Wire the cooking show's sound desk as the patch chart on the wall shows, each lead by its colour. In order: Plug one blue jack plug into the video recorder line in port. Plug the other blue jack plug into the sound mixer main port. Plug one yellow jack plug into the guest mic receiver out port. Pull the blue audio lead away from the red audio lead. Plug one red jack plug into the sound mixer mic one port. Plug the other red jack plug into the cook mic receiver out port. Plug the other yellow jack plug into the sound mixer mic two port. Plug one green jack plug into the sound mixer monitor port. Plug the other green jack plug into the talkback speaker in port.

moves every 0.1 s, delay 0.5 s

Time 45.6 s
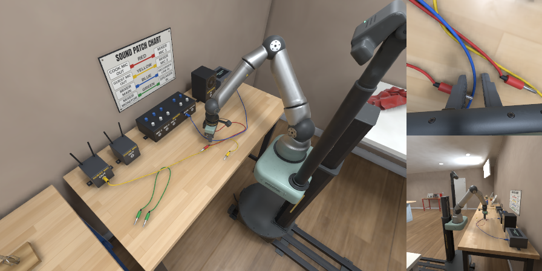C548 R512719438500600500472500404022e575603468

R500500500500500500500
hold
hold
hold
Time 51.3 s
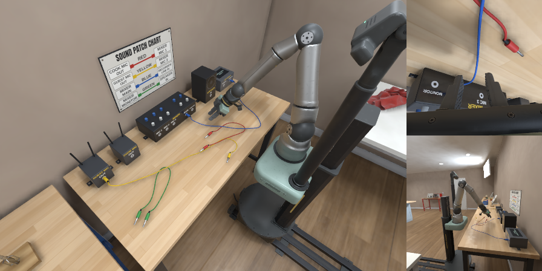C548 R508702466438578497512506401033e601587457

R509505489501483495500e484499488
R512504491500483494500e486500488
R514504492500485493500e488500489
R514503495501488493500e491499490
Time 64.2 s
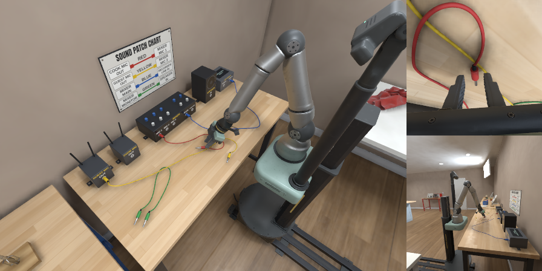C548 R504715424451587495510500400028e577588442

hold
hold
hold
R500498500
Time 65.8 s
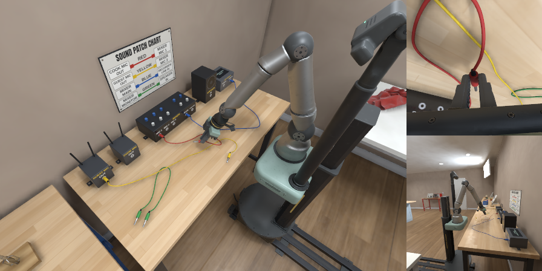C548 R499705425450587496509500400012e583582426

R479496487497506501500
R471495482496509501500
R467493479496510502500
R463492477496511502500e481508469
R459492474495512502500
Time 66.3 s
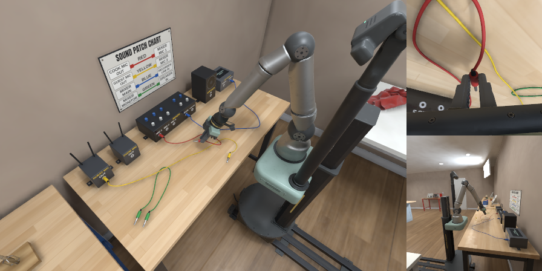C548 R497705424450586496508500400012e582582425

R457494474495513502500
R457495473495514503500
R457496473494513503500
R458497474494513503500
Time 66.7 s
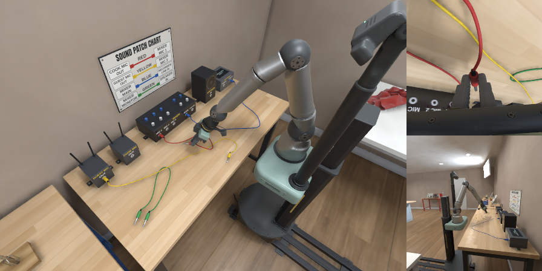C548 R483702415448585498493493401012e574585412

R458499474495513502500
R457501472495513502500
R457504475494513503500
R458507479495513503500
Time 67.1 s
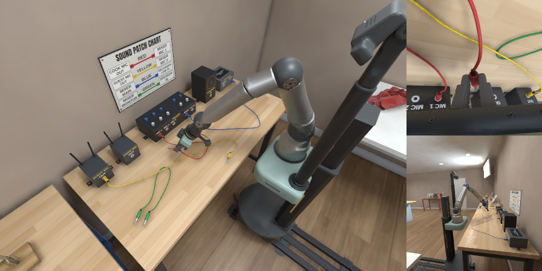C548 R464700403445584502473484405012e565592394

R461512488496512502500
R465518499497510502500
R474519508498508501500
R483516511499505501500
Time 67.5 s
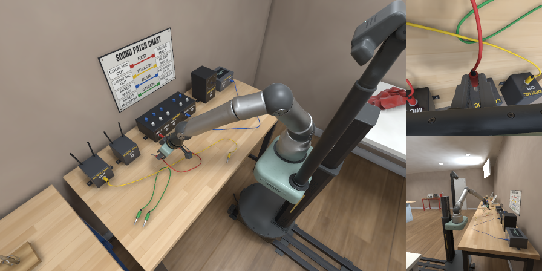C548 R447700392444583506457477413012e558602380

R491510509500503501500e491514500
Re497506499
R500501500500500500500
R500499501
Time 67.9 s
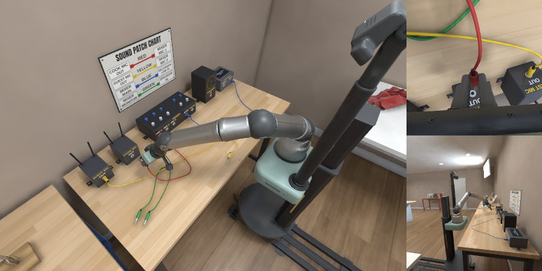C548 R430707389444582512442471424012e545623369

hold
hold
R495500505
R491500509
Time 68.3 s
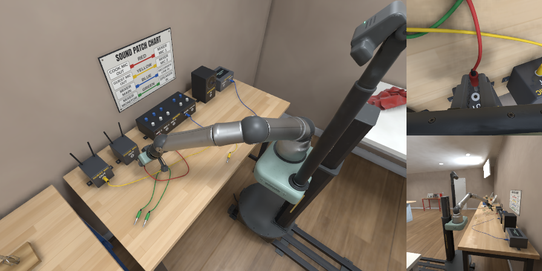C548 R428710391444582513440471425012e543626369

R490500510
R492500508
R492501507
R492500506
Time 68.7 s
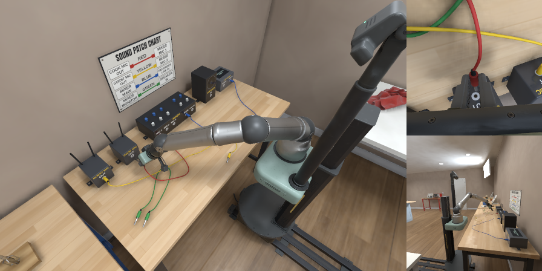C548 R427709392444582513440471425012e542627370

R492500507
R491500507
R490500508
R488500510
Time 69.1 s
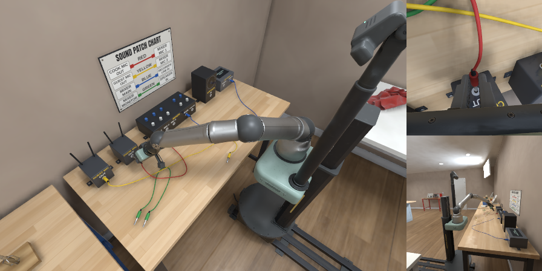C548 R422710396444582513440471425012e539629373

R488500510
R487499511
R489499510
hold
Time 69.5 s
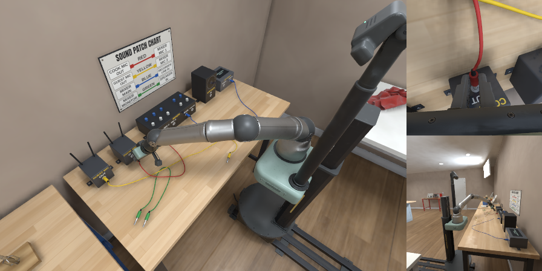C548 R419710399444582513440471425012e536632376

R495499505
hold
hold
R498499502
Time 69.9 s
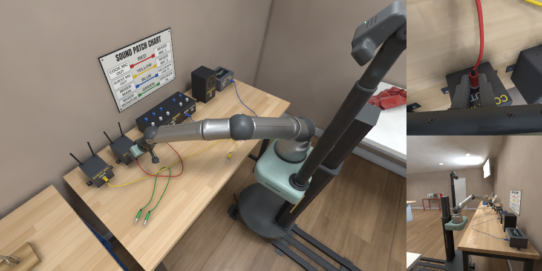C548 R416710401445583512440471425012e533634379

R501499500
R502499500
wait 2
R501499500500501500516
hold
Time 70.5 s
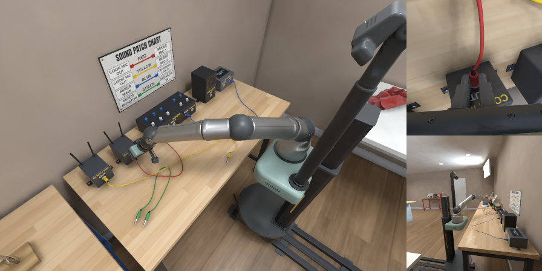C548 R416710401444582512440471425012e534633379

hold
hold
R504495499
R510486497e509488493
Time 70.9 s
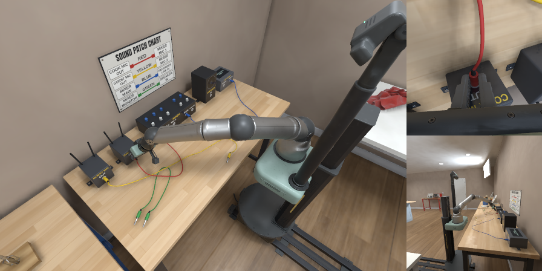C548 R416710401443582513440470425014e534633378

R517479496500498500500e515478492
R524476497501496500500e521468496
R529479500502493500500e524462504
R534488502502487500500e524458516
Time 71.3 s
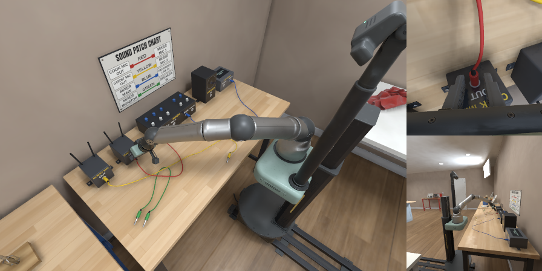C548 R417709401444582513440471426028e534633378

R536496505503484500500e522458527
R536499506503483500500e521461535
R535500504503482500503
R536499505503482500500
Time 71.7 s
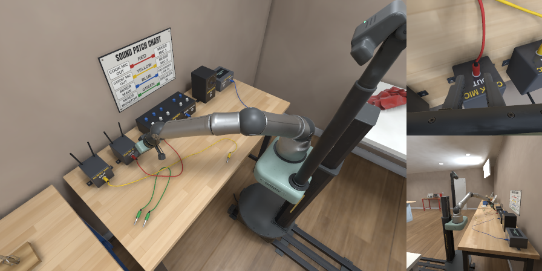C548 R427699399442581511445471421028e544619377

R536499505503482500500
R536500505503482500500
R536500505503482500500
R536500505503482500500
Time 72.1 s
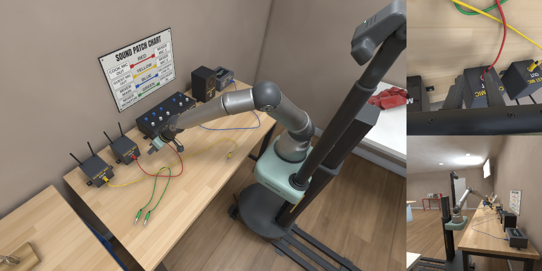C548 R441698401441580500465474410029e551605387

R536502505503482500500
R537502506503482500500
R537502506503482500500
R537503505503482500500e519494521
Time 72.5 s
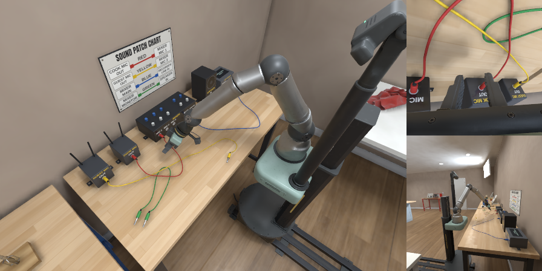C548 R460698404442580487495480402031e562591412

R536505505503482500503e518495515
R536504505503482500500
R537505506503482500500
R538505506503482500500
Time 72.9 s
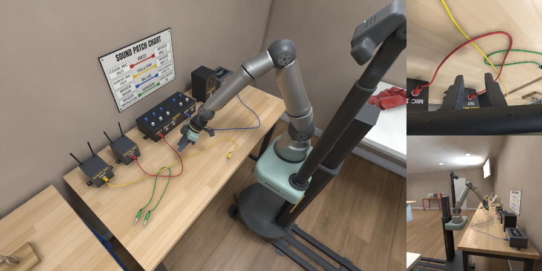C548 R476698407446581476522485404031e571587428

R538505506503482500500
R537505506503482500500
R537506505503482500500
R538506506503482500500
